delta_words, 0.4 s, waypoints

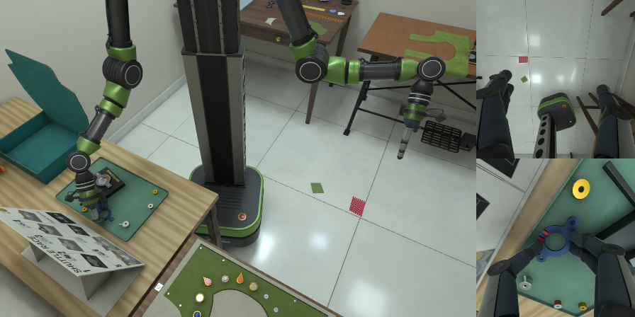R -551 1000 602, 0 100 1, -22 -1 98, 39, tips 0 -27 144, 12 28 146, -12 28 146. L 549 756 716, 14 99 -9, -56 0 -83, 126, tips 0 75 145, 12 -74 147, -12 -74 147. Base. Camera 1022, -2 76 65, 100 3 0

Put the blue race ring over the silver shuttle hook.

R left 14 up 42 away 58 cw 5 close 15t500511497i500490498m500490497 L right 0 tipaway 0 B500500500
